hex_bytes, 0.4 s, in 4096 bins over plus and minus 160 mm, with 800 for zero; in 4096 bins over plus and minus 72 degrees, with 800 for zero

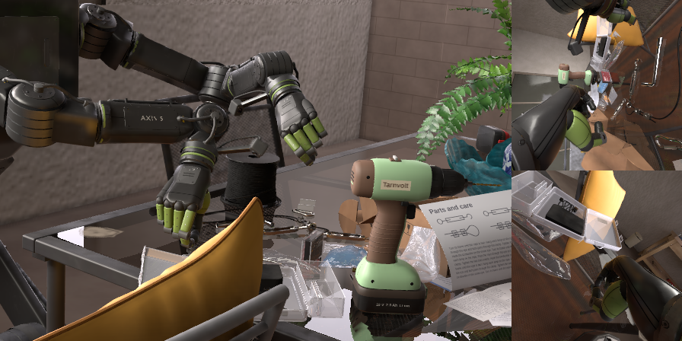R -81 477 1363, -1 100 -5, -26 -5 -96, 0, tips 18 36 106, 19 54 108, 6 43 68, -10 41 60, -21 40 55. L 133 363 1544, 59 80 -14, 16 6 99, 13, tips 17 -27 106, 17 -67 107, 7 -43 74, -10 -40 66, -21 -40 59. Camera 481, 2 24 97, 100 -7 0

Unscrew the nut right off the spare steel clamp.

7FE8048107FF80A787FFF80281D7EA8017F47FB8008017EE7F480F7D87FD8077F2800800800800800800DBE800800800800800800800800800800800800800800800
